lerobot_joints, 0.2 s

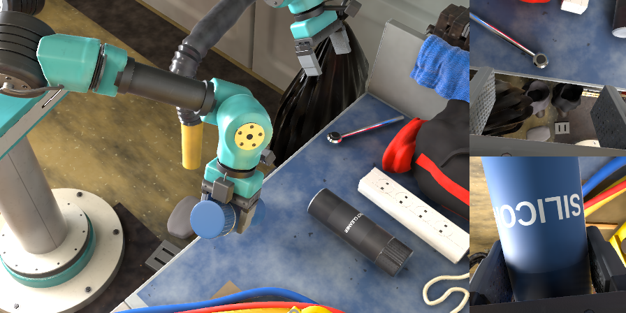R joints -20 64 59 -42 78 -50, 790 -94 952, 2 -39 -92, 100 -6 4, 67. L joints 1 42 73 -11 31 -17, 827 325 1027, 56 -18 -81, -30 -95 0, 94. Camera 1028 -555 1762, -27 57 -78, 89 45 1
{"right_j1.pos": -19.7, "right_j2.pos": 63.6, "right_j3.pos": 59.3, "right_j4.pos": -41.7, "right_j5.pos": 77.6, "right_j6.pos": -49.8, "right_grip.pos": 71, "left_j1.pos": 1.0, "left_j2.pos": 42.1, "left_j3.pos": 72.9, "left_j4.pos": -11.2, "left_j5.pos": 31.2, "left_j6.pos": -16.9, "left_grip.pos": 100}

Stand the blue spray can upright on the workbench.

{"right_j1.pos": -20.9, "right_j2.pos": 66.1, "right_j3.pos": 56.7, "right_j4.pos": -48.5, "right_j5.pos": 83.9, "right_j6.pos": -49.2, "right_grip.pos": 60, "left_j1.pos": 1.0, "left_j2.pos": 42.1, "left_j3.pos": 72.9, "left_j4.pos": -11.1, "left_j5.pos": 31.2, "left_j6.pos": -16.9, "left_grip.pos": 100}
